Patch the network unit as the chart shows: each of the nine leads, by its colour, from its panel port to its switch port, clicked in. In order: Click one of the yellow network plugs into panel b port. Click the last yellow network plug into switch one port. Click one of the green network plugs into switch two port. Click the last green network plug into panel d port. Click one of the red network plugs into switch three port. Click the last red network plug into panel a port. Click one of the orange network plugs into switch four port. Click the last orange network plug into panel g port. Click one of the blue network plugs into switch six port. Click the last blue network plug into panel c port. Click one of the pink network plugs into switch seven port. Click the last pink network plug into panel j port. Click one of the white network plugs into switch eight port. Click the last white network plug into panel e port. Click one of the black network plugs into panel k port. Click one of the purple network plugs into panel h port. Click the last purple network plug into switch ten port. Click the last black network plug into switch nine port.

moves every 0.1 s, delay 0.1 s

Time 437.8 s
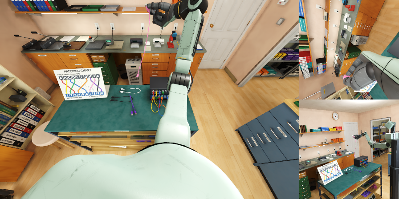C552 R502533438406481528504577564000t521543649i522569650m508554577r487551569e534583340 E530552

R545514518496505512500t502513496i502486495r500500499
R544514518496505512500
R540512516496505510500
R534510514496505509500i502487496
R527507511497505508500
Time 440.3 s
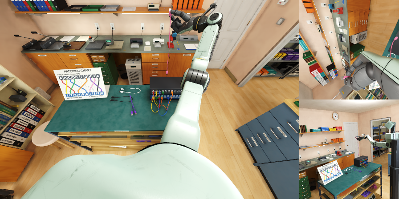C552 R535541452419460543489582556000t519543649i521569651m508554578r487550570e548575335 E530552

hold
hold
hold
hold
hold
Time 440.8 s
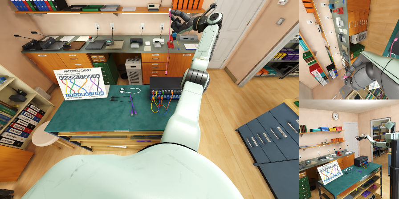C552 R535541452419460543489582556000t519543649i521569651m508554578r487550570e548575335 E530552

R499507496
R498516492
R498525488t502507498m500500501
R498531484
R498538479
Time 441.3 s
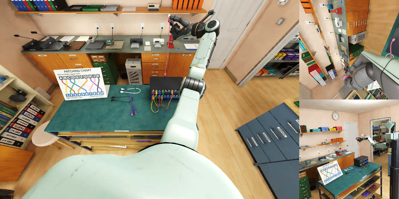C552 R534550447419460543489582556000t519543649i521569651m508554578r487550570e548586334 E530552

R499541474t501509498i501491497m500500499
R500541468t501510497i502489496m500500498r500501499
R500539464t502512497i502488496r500501498
R499537462t502513496i502488496
R499535461t502514495i502487495m500500499
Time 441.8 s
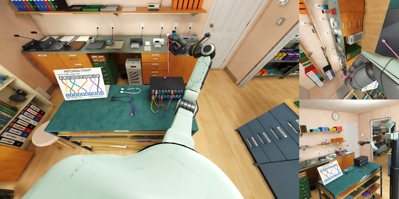C552 R533572431420460544489582556000t520543649i522568651m508554577r487551568e547614323 E530552

R500535460500498501500
R500535460499497500500i502486495
R500534460499497500500
R500533460498496500500
R501534461497496499500
